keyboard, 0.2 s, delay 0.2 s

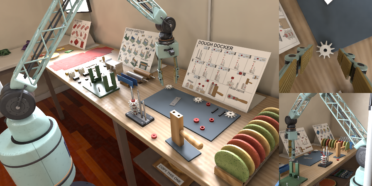R 103 611 1179, -1 100 0, -99 -1 -13, 70. Camera 672, -6 50 87, 99 13 0

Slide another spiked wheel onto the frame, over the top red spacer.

> f8
